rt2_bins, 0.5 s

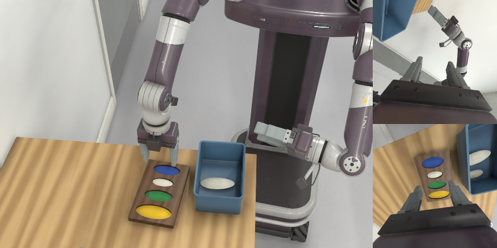R 575 -294 127, -1 -1 -100, -2 100 -1, 66. L 520 -42 227, -21 -98 0, 49 -11 87, 60. Camera 1338 -10 1103, -66 -18 -72, -24 97 -2

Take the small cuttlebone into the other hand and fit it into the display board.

0 128 128 129 128 128 128 76 128 128 128 128 128 128 91
